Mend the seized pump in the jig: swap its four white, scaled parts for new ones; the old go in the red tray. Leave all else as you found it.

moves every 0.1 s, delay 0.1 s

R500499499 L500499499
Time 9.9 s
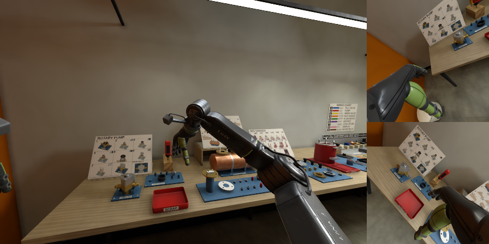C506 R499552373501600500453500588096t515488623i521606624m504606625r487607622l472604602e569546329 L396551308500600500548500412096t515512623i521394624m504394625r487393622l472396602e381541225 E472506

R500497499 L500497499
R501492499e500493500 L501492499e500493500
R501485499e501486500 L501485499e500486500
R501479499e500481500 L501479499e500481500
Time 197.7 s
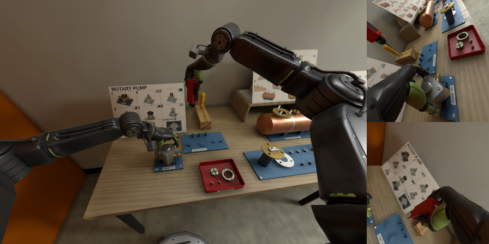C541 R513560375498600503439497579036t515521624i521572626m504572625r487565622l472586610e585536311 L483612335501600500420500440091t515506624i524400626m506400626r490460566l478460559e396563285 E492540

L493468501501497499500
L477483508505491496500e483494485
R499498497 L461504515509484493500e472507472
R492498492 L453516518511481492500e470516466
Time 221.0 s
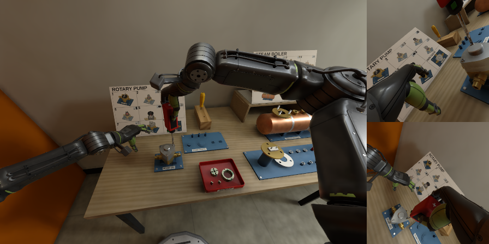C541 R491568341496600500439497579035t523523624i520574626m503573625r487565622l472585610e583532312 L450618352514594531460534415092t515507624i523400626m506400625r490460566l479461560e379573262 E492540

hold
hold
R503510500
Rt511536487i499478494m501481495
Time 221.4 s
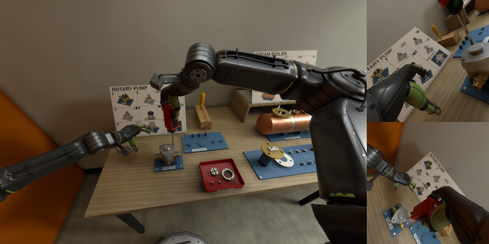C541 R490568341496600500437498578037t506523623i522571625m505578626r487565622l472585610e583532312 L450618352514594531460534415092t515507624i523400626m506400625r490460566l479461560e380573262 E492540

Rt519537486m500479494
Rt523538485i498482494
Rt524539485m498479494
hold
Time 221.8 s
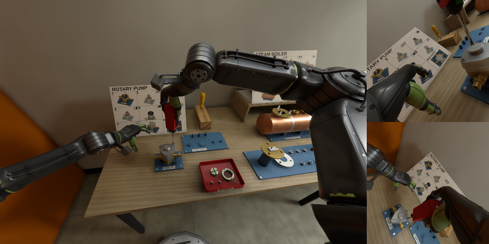C541 R490568341496600500437497577037t506522623i522570625m506577626r487565622l472585610e583533311 L450618352514594531460534415092t515507624i523400626m506400625r490460566l479461560e379573262 E492540

hold
R503504500499495499500
R503500500498487499500
R502499499499480500500t522539484i498480494m498480494
R501499498499476501500
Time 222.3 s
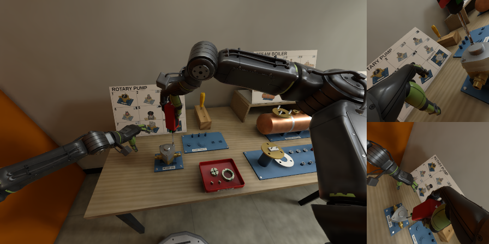C541 R491568341497600498422499562037t514521624i521571625m504575626r487565622l472585610e584536311 L450618352514594531460534415092t515507624i523400626m506400625r490460566l479461560e379573261 E492540

R501499498500474501500t517539484m499483495
R501499498500475500500
R500497498500481500500t510538485m501487496e496506503
R500496498500487500500
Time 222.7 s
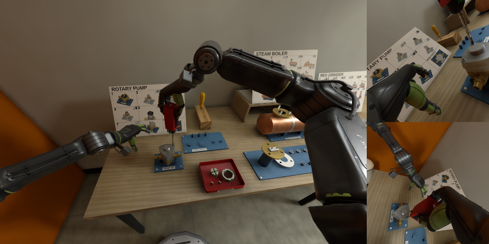C541 R491568340498600497405499532034t527523624i519573625m502571625r487565622l472585610e584541313 L450618351514594531460534415092t515507624i523400626m506400625r490460566l479461560e379573261 E492540

R501494498500490500500
R501491498499493501500t500535486i501476493m501490497
R501487498499499500500
R502484500500505500500t496534487i501475493
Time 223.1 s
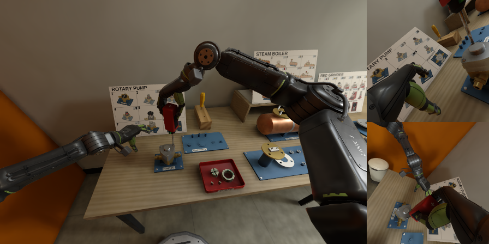C541 R491567340497600497402498518031t533525623i519573625m502569625r487565622l472585610e582541313 L450618351514594531460534415092t515507624i523400626m506400625r490460566l479461560e379573260 E492540

R509488510500510499500
R518491524500515499500t492532488
R528496538500520500500t491532488
R535501548500525500500t490532488e512496494
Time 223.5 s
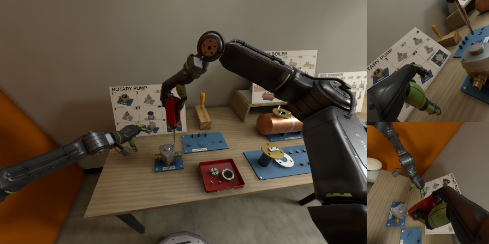C541 R496563348498600497407499536031t534525623i519574626m502569625r487565622l472585610e585539312 L450618352514594531460534415092t515507624i523400626m506400625r490460566l479461560e379573261 E492540

R538502551500527500500
R537501550500527500500t490533488
R536502550501527499500
R536502551501528499500t491533487m502490496
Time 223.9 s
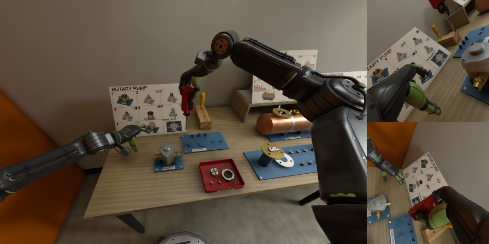C541 R514565374497600498432500574033t529525624i519574626m502571626r487565622l472585610e587538310 L450618351514594531460534415092t515507624i523400626m506400625r490460566l479461560e379573261 E492540

R536503551501528500500
R536503550501527500500e484496506
R536503550501527499500t494534487m501487496e476496508
R534503547501526499500e469498510
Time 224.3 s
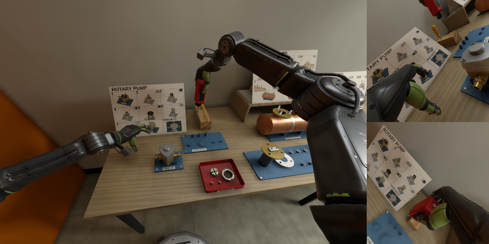C541 R528567394496600499463500593034t526524624i519574626m503572626r487565622l472585610e580537313 L450618351514594531460534415092t515507624i523400626m506400625r490460566l479461560e379573261 E492540

R523511532501517499500e476505508
R510517515501508499500e489509504
R503513504501503500500t495535486m502487495e498507501
R501504499
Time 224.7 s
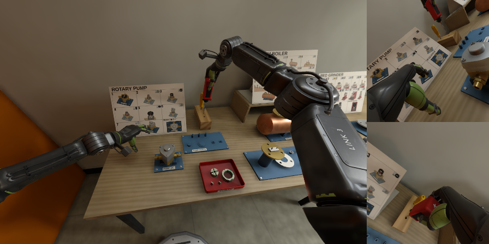C541 R537573406497600500485500599035t524524624i519574626m502572626r487565622l472585610e575539315 L450618351514594531460534415092t515507624i523400626m506400625r490460566l479461560e379573261 E492540

hold
hold
hold
hold
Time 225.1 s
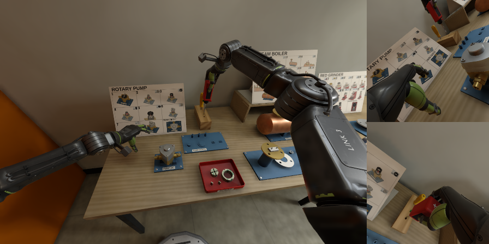C541 R537573406496600500485499599035t522524624i520574626m503573626r487565622l472585610e575540315 L450618351514594531460534415092t515507624i523400626m506400625r490460566l479461560e379573261 E492540

hold
R499498498
hold
hold
hold
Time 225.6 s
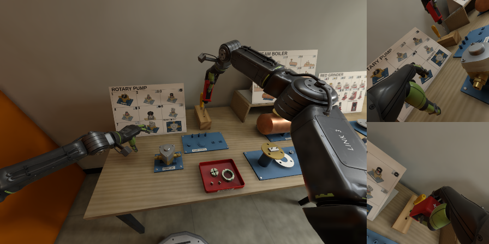C541 R537573406497600500485499599035t522524624i520574626m503573626r487565622l472585610e575540315 L450618351514594531460534415092t515507624i523400626m506400625r490460566l479461560e379573261 E492540

R499502497501501498500
R497508496502501496500
R498512496502500497500
R500515497
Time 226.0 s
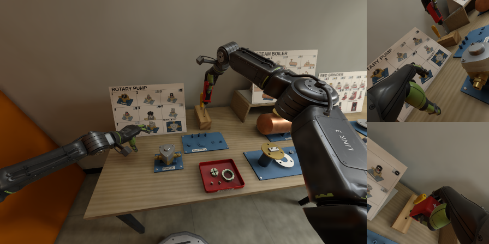C541 R536576406500600502486498599035t522524624i520574626m503573626r487565622l472585610e577541315 L450618351514594531460534415092t515507624i523400626m506400625r490460566l479461560e379573261 E492540

R501525499
R501534499
R500530499
R500519499t498527491i501481496m501489497
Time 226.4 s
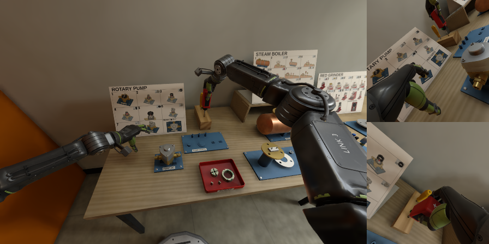C541 R536589406501600502485498599035t522524624i520574626m503573626r487565622l472585610e579547315 L450618351514594531460534415092t515507624i523400626m506400625r490460566l479461560e379573261 E492540

R500507498t499510498i500493499m500496499
Rt500499500i500501500m500501500r500501500l500501500
R500499498t500497500i499503500m500503500r500504500
Rt500496500i500505500m500505500r500506500l500505499
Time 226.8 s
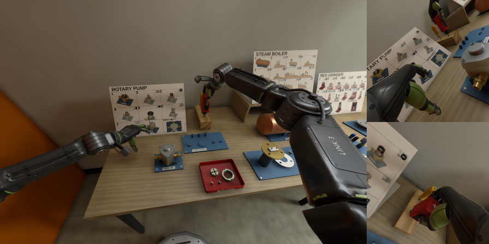C541 R536593406501600503485498599040t522521624i520576626m503575626r487566622l472586610e579549315 L450618351514594531460534415092t515507624i523400626m506400625r490460566l479461560e379573261 E492540

Rt497489499i500510499m501510499r500515500l500509498
Rt495491500i501506499m501505499r500512500l500505499
Rt495495500i501501499r500509500l500499500
Rt496500500i501498500l500495501
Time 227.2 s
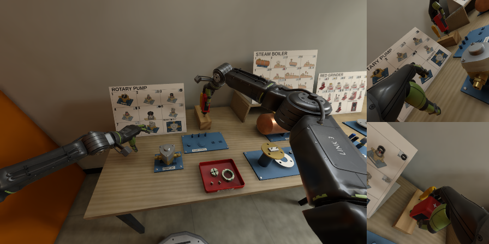C541 R536593406501600502485498599057t518512624i520583625m504583625r487579622l472593608e579549315 L450618351514594531460534415092t515507624i523400626m506400625r490460566l479461560e379573261 E492540

Rt498501500m500499500l500496501
Rl500495500
Rl500496500
Rt499500500
R501498499t499494500i500506500m500506500r500506500l500505500 L500498498
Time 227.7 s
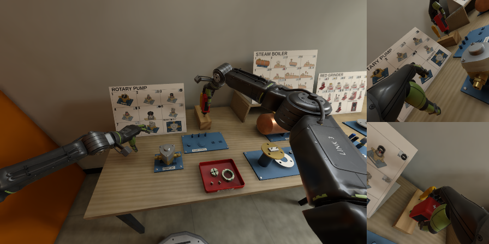C541 R536593406501600502485498599055t515512624i521582625m504582625r487582622l472585609e579549315 L450618351514594531460534415092t515507624i523400626m506400625r490460566l479461560e379573261 E492540

R501494499l501503500e497495501 L498491494500498500500
R500487499 L494482488499496500500
R500477498l500501500 L489468478498494500500
R500470497t500495500i500504500m500505500r500505500l499506498 L485456469498491501500
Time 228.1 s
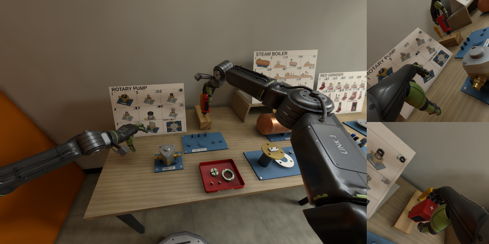C541 R536588405500600502485498599066t515507624i521587625m504587625r487587622l473588609e579546315 L447611346513594530465533412092t515507624i523400626m506400625r490460566l479461560e376570256 E492540

R501464495t500484500i500516500m500516500r500516500l499514494 L483449465497489501500
R502464490500499500500t500482499m500518500r500518500l500512495 L482447464496489501500
R505472473500498500500l500510495e522484489 L483448465496489501500
R507482455500496500500i500504499l500504498 L485452467497490501500
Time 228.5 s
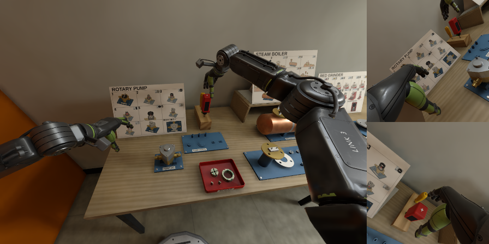C541 R537574400501600503484497599096t515489623i521603625m504605625r487605622l472603603e583539312 L439588331507596528480529406092t515507624i523400626m506400625r490460566l479461560e371560246 E492540

R510487446499495500500 L489464475498493501500e495483487
R510488445499495500500 L493477484498496501500
R509490446499495500500 L497489493
R508491446498495500500 L499497498499499500500
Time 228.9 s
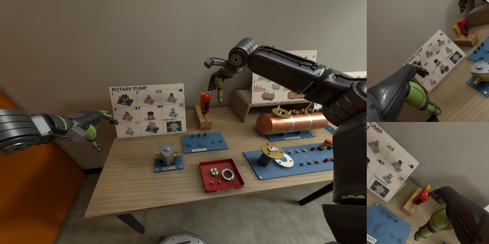C541 R540569377501600503477497597096t515488623i521605625m504606625r487606622l472604602e602537302 L435578324504596526487527404092t515507624i523400626m506400625r490460566l479461560e370555242 E492540

R508490447498495501500e528497475
R508490450498495501500
R506493462
R503495476499498500500
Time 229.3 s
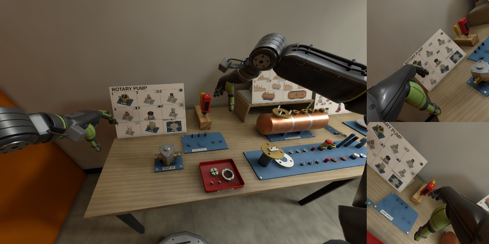C541 R543565356500600502471498596096t515488623i521605625m504606625r487606622l472604602e612537292 L434577324504596526488526404092t515507624i523400626m506400625r490460566l479461560e370555242 E492540

R501498489 L500499500
hold
R500499499
hold
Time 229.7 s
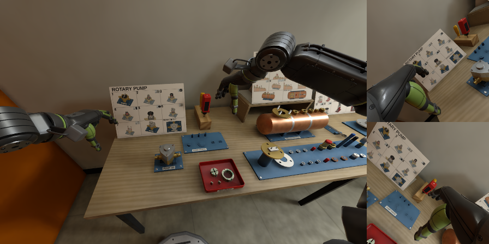C541 R544565354500600501470499595096t515488623i521605625m504606625r487606622l472604602e614537291 L435577324504597526488526404092t515507624i523400626m506400625r490460566l479461560e370555242 E492540

hold
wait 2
L499499499
hold
hold
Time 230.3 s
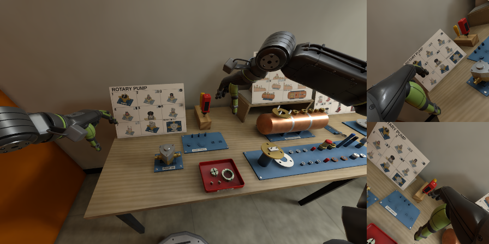C541 R544565354500600501470499595096t515488623i521605625m504606625r487606622l472604602e614537291 L434577324504597526488526404092t515507624i523400626m506400625r490460566l479461560e370555242 E492540

hold
hold
hold
hold
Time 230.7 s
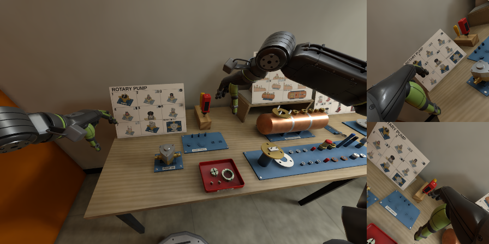C541 R544565354500600501470499595096t515488623i521605625m504606625r487606622l472604602e614537291 L434577324504597526488526404092t515507624i523400626m506400625r490460566l479461560e370555242 E492540

hold
hold
hold
hold
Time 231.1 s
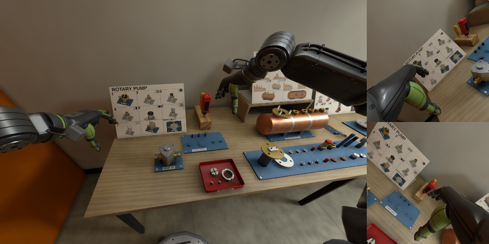C541 R543565354500600501470499595096t515488623i521605625m504606625r487606622l472604602e614537291 L434577324504597526488526404092t515507624i523400626m506400625r490460566l479461560e370555242 E492540

done
